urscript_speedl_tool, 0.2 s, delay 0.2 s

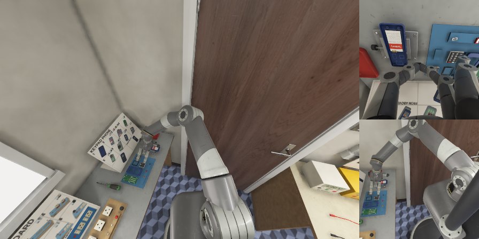R -288 933 543, -24 97 6, -26 -1 -97, 0, tips 0 -10 176, 30 101 174, 0 8 178, -30 105 172. Base. Camera 1000, 0 71 70, 100 0 0

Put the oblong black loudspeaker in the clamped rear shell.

speedl(in_tool([-0.018, -0.073, 0.024, 0.00, 0.00, 0.00]), a=5)
rq_move(255)
set_thumb([0.000, -0.005, 0.003])
set_index([0.000, 0.000, 0.000])
set_middle([0.000, 0.005, 0.005])
set_ring([0.000, 0.000, 0.000])
set_base([0.000, 0.000, 0.00])
